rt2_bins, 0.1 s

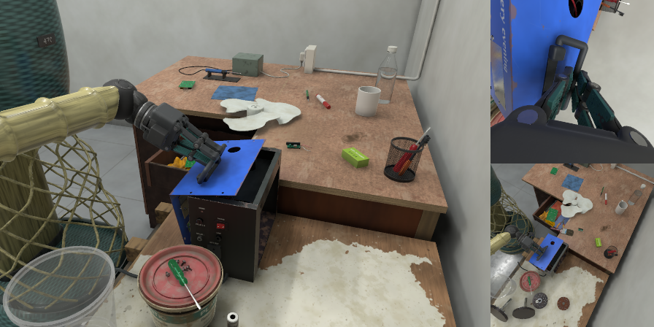R 716 -165 254, 90 0 -44, 44 0 90, 11. Camera 972 -818 639, -23 83 -50, 96 27 2

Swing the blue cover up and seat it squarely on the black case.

0 136 128 128 127 134 128 255
